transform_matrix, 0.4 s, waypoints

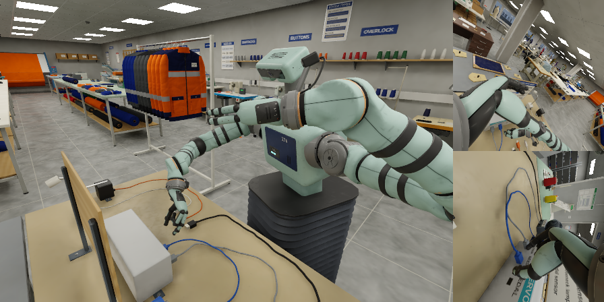R 566 53 85, 55 18 -82, -32 95 0, 26, tips 14 12 105, 13 66 106, 5 37 58. L 443 229 482, 5 -99 -16, -99 -8 15, 81, tips 13 10 103, 18 -89 104, 3 -89 105. Base. Camera 640 636 565, -38 -85 -36, -91 41 1
right matrix: -0.772 -0.319 0.549 0.566 -0.262 0.948 0.182 0.053 -0.579 -0.003 -0.815 0.085; gripper: 0.026; thumb: 0.014 0.012 0.105; index: 0.013 0.066 0.106; middle: 0.005 0.037 0.058
left matrix: 0.162 -0.985 0.052 0.443 -0.152 -0.077 -0.985 0.229 0.975 0.152 -0.163 0.482; gripper: 0.081; thumb: 0.013 0.010 0.103; index: 0.018 -0.089 0.104; middle: 0.003 -0.089 0.105
base: 0.000 0.000 0.000

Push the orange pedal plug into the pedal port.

right matrix: -0.771 -0.343 0.537 0.496 -0.280 0.939 0.198 -0.066 -0.572 0.003 -0.820 0.069; gripper: 0.027; thumb: 0.013 0.012 0.105; middle: 0.005 0.037 0.062
left matrix: 0.163 -0.985 0.053 0.444 -0.154 -0.078 -0.985 0.228 0.974 0.152 -0.165 0.482
